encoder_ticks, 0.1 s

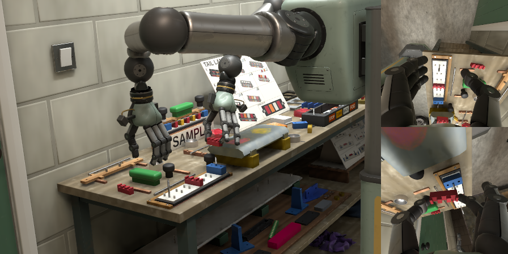R joints 99 21 -111 117 -46 -3 20, 420 66 116, 2 41 -91, -96 26 10, 52, tips 0 -37 145, 23 80 145, 0 33 146, -23 84 143. L joints 126 75 -128 122 -82 6 -47, 411 397 156, 1 -2 -100, 100 -2 1, 68, tips 0 43 145, 23 -41 146, 0 -43 147, -23 -42 147. Torso joints 784. Base. Camera -563 1442 585, 60 -76 -25, -79 -60 -6
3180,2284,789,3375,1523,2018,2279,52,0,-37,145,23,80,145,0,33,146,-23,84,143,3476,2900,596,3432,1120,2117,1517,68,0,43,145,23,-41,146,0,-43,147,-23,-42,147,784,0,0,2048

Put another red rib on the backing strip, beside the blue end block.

3150,2197,793,3307,1534,2038,2221,37,0,-20,141,23,79,145,0,9,140,-23,88,141,3468,2899,592,3431,1129,2110,1518,68,0,44,145,23,-41,146,0,-42,147,-23,-42,147,790,0,0,2048
